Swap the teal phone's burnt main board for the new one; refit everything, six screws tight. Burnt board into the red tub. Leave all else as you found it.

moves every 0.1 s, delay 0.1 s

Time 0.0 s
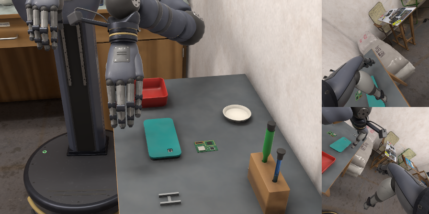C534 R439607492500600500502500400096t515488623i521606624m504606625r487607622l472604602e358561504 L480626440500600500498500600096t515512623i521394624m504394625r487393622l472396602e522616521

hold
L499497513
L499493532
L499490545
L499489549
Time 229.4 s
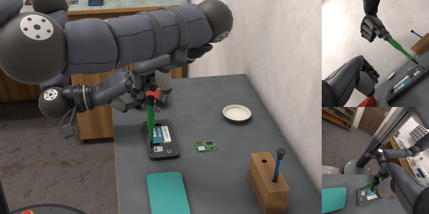C534 R498617428496600501409496542002t515534624i516558625m506545563r490543556l478542551e460561377 L498634456585549518449586507000t521456580i518452625m506457574r490460567l478461560e431597521

hold
R500503500
R500503500500499500500
R500503500500494500500e505495502
R500503500500488500500e511489504
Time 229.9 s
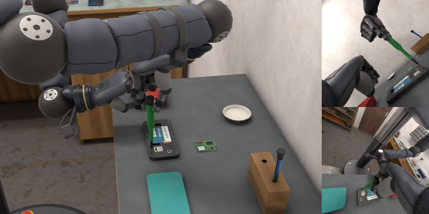C534 R497617427497600501408496540002t515534624i516558625m506545563r490543556l478542551e461560377 L498634456585549518449586507000t521456580i518452625m506457574r490460567l478461560e431597521

R501503500500481500500t503527489i506471486e516484507
R501503500500475500500e519481510
R501503500500472500500e520480512
R500503500500472500500e519480512
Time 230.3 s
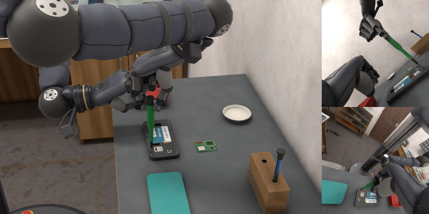C534 R497617427497600500401497516002t515534624i516558625m506545563r490543556l478542551e466555379 L498634456585549518449586507000t521456580i518452625m506457574r490460567l478461560e431597521

R500503500500477500500e516482511
R500503500500483501500e511486509
R500503499499491501500
hold
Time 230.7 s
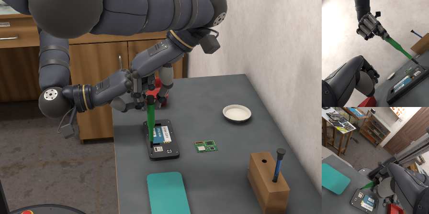C534 R497617428496600499402496483002t515534624i516558625m506545563r490543556l478542551e473547383 L498634456585549518449586507000t521456580i518452625m506457574r490460567l478461560e431597521

hold
R500502500
R500501500
R501499500
R501497500500502500500
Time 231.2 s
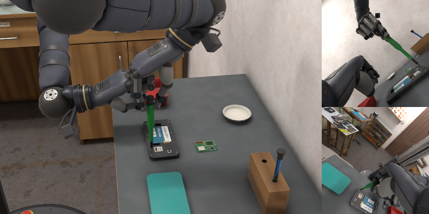C534 R497617427496600498402496480002t515534624i516558625m506545563r490543556l478542551e473546383 L498634456585549518449586507000t521456580i518452625m506457574r490460567l478461560e431597521

R501497500500511500500
R500497501500524500500
R500498500500539500500e487503479
R500499500501550500500
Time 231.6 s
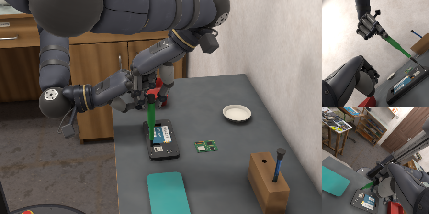C534 R498616428496600499400496498002t515534624i516557625m506545563r490543556l478542551e472547381 L498634456585549518449586507000t521456580i518452625m506457574r490460567l478461560e431597521

R500500499501555499500
R499500499500557500500e466502460
R499500500500557500500
R500499501501557500500
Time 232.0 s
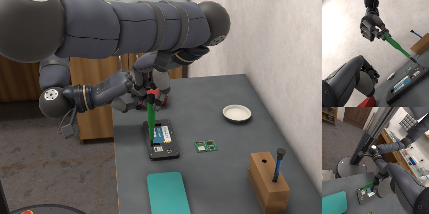C534 R498616428497600502435496576002t515534624i516557625m506545563r490543556l478542551e457548363 L498634456585549518449586507000t521456580i518452625m506457574r490460567l478461560e431597521

R500500500501557499500e459494464
R500500500500555499500
R499500500500548499500
R499499501501541499500
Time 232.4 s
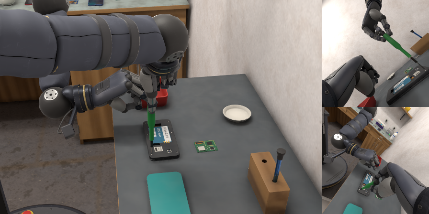C534 R498616427499600503502497600002t515534624i516557625m506545563r490543556l478542551e444546353 L498634456585549518449586507000t521456580i518452625m506457574r490460567l478461560e431597521

R499499502501537499500e478502490
R499500502501536500500e476515495
R499500501500537500500e474527501
R500500501500537500500e473535507
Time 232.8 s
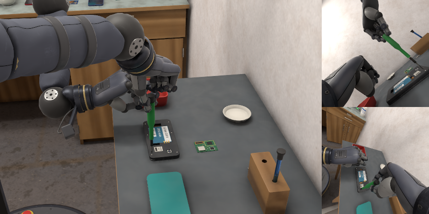C534 R498616428502600503561496579002t515534624i516557625m506545563r490543556l478542551e431551348 L498634456585549518449586507000t521456580i518452625m506457574r490460567l478461560e431597521

R501500500500541500500
R501500499499546500500e483541521
R501499500499551499500
R501500500499555499500
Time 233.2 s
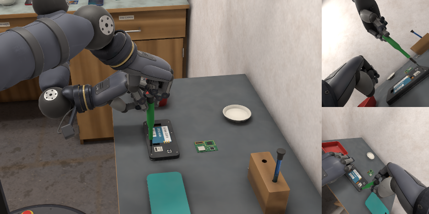C534 R498616428503600502596496528002t515534624i516557625m506545563r490543556l478542551e424568357 L498634456585549518449586507000t521456580i518452625m506457574r490460567l478461560e431597521

R501500500499551500500e505543545
R500500501499540500500
R500500501499525500500
R499502501499511501500
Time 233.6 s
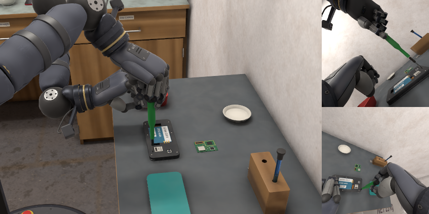C534 R498616427505600500595496468002t515534624i516557625m506545563r490543556l478542551e425580370 L498634456585549518449586507000t521456580i518452625m506457574r490460567l478461560e431597521

hold
R500502500
hold
hold
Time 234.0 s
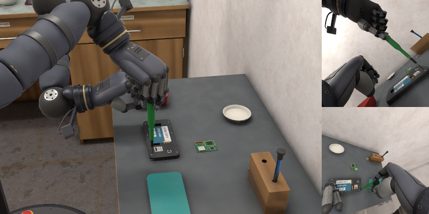C534 R498616427504600499591496459002t515534624i516557625m506545563r490543556l478542551e426582374 L498634456585549518449586507000t521456580i518452625m506457574r490460567l478461560e431597521

hold
hold
R499500500
R498501500
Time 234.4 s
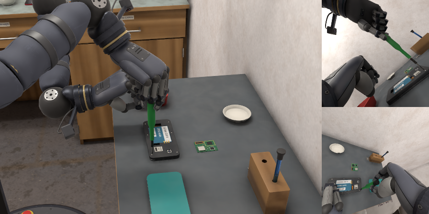C534 R498617428504600499591496459002t515534624i516557625m506545563r490543556l478542551e426582374 L498634456585549518449586507000t521456580i518452625m506457574r490460567l478461560e431597521

hold
R499501500
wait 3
R500499500
R500497500
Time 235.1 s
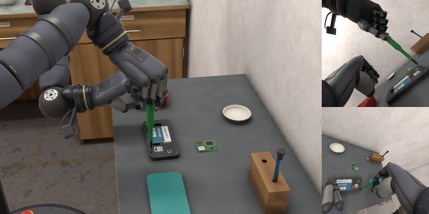C534 R497617428504600499591496459002t515534624i516557625m506545563r490543556l478542551e425582374 L498634456585549518449586507000t521456580i518452625m506457574r490460567l478461560e431597521

Rt505528488i506472486
hold
R500500500
R500501500
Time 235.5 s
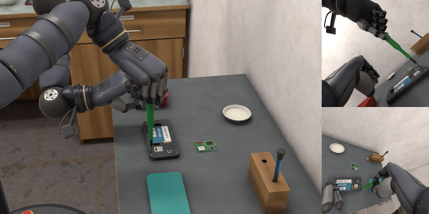C534 R498616428504600499591496459002t516534624i516557625m506545563r490543556l478542551e426582374 L498634456585549518449586507000t521456580i518452625m506457574r490460567l478461560e431597521

hold
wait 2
R500500500
R500501500
hold
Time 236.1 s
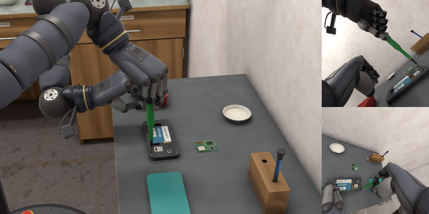C534 R498617427504600499591496459002t516534624i516557625m506545563r490543556l478542551e425582374 L498634456585549518449586507000t521456580i518452625m506457574r490460567l478461560e431597521

R500501500
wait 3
R500499500
R500497500
R500497500
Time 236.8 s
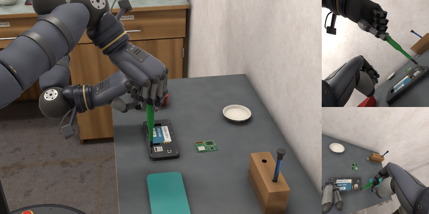C534 R498617427504600499591496459002t516534624i516557625m506545563r490543556l478542551e425582374 L498634456585549518449586507000t521456580i518452625m506457574r490460567l478461560e431597521

hold
R500500500
R500501500
hold
hold
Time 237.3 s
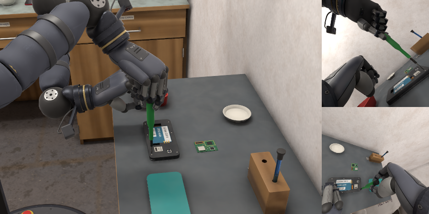C534 R498616427504600499591496459002t516534624i516557625m506545563r490543556l478542551e425582374 L498634456585549518449586507000t521456580i518452625m506457574r490460567l478461560e431597521

hold
Rt503528488
R500501500
hold
R499501500
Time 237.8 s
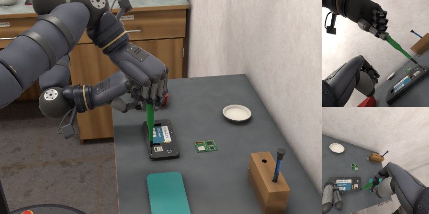C534 R498617427504600499591496459002t515534624i516557625m506545563r490543556l478542551e425582374 L498634456585549518449586507000t521456580i518452625m506457574r490460567l478461560e431597521

R499501500
hold
hold
R500498500
R500497500
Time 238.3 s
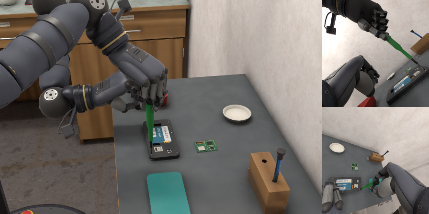C534 R497617427504600499591496459002t515534624i516557625m506545563r490543556l478542551e425583374 L498634456585549518449586507000t521456580i518452625m506457574r490460567l478461560e431597521

R501497500
hold
R500500501
R500501501
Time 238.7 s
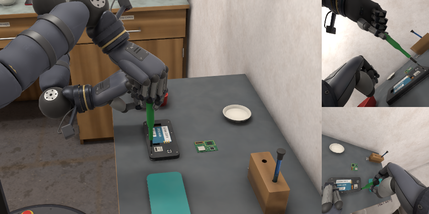C534 R498616427504600499591496459002t515534624i516557625m506545563r490543556l478542551e425582374 L498634456585549518449586507000t521456580i518452625m506457574r490460567l478461560e431597521

R500501500
hold
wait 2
R500501500
hold
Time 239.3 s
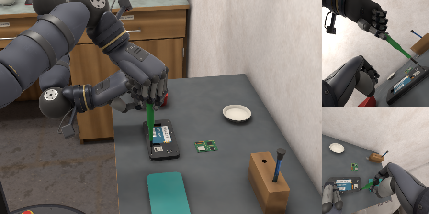C534 R498617427504600499591496459002t515534624i516557625m506545563r490543556l478542551e425583374 L498634456585549518449586507000t521456580i518452625m506457574r490460567l478461560e431597521

R500501500
R500501500
hold
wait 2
R500501500
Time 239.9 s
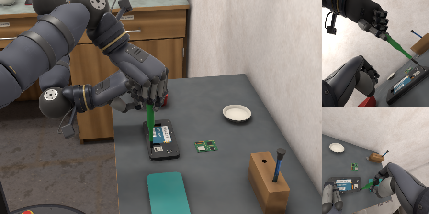C534 R498617427504600499591496459002t515534624i516557625m506545563r490543556l478542551e425583374 L498634456585549518449586507000t521456580i518452625m506457574r490460567l478461560e431597521

R500502500
R500503500
R499503500500499500500
R499503500500493500500
R499503500500486500500e498488483
R500503500500476500500
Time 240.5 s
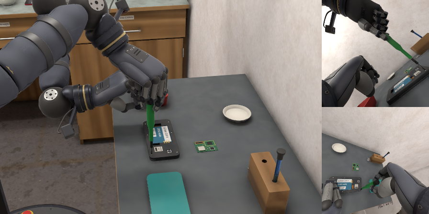C534 R498617428504600499594495465002t515534624i516557625m506545563r490543556l478542551e425582372 L498634456585549518449586507000t521456580i518452625m506457574r490460567l478461560e431597521

R500503499500469501500
R499503499500466501500
R499503499500465500500
R499503499501465500500
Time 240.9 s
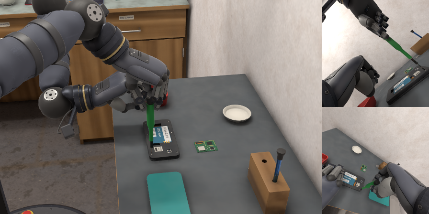C534 R498617428504600500599496516002t515534624i516557625m506545563r490543556l478542551e423569358 L498634456585549518449586507000t521456580i518452625m506457574r490460567l478461560e431597521

R499503499501465501500
R500503499500465501500
R500504499500465501500
R500504498500465501500
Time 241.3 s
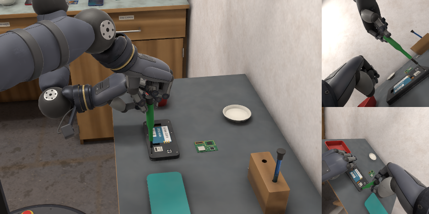C534 R497617428503600502582496557002t515534624i516557625m506545563r490543556l478542551e425559352 L498634456585549518449586507000t521456580i518452625m506457574r490460567l478461560e431597521

R500503498501465500500
R501503498501465500500
R501503498500466501500
R500503500500465501500
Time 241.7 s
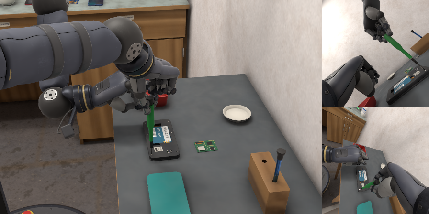C534 R498617427502600503538496592002t515534624i516557625m506545563r490543556l478542551e434550350 L498634456585549518449586507000t521456580i518452625m506457574r490460567l478461560e431597521

R500503501501465501500
R500503500500465500500
R500503500500465500500
R500503500500464501500
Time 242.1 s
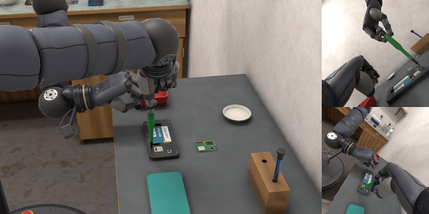C534 R498617427500600504488496599002t515534624i516557625m506545563r490543556l478542551e443553355 L498634456585549518449586507000t521456580i518452625m506457574r490460567l478461560e431597521

R500503500500464501500
R500503500500465501500e528500522
R500503500499465500500
R500503500499465500500
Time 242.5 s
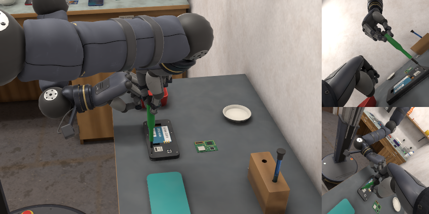C534 R498617427498600504446496584002t515534624i516557625m506545563r490543556l478542551e452553362 L498634456585549518449586507000t521456580i518452625m506457574r490460567l478461560e431597521

R500503500500465501500
R500503500500465501500
R500503500499465500500
R500503500499465500500
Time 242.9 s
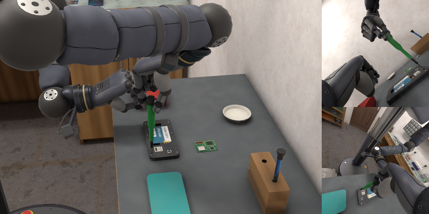C534 R498617427496600502412496547002t515534624i516557625m506545563r490543556l478542551e462553372 L498634456585549518449586507000t521456580i518452625m506457574r490460567l478461560e431597521

R500503500499465500500e518494522
R500503500499465500500e519488520
R500503500500466500500e519485518
R500503500500471501500e515486515
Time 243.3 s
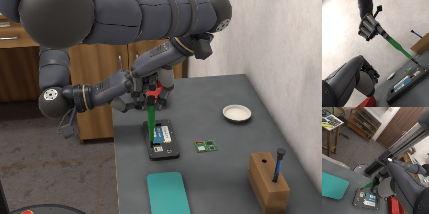C534 R498617427496600500400496498002t515534624i516557625m506545563r490543556l478542551e470550380 L498634456585549518449586507000t521456580i518452625m506457574r490460567l478461560e431597521

R500503500499479501500e511488511
R500503500499489500500
R500503500500496500500
hold
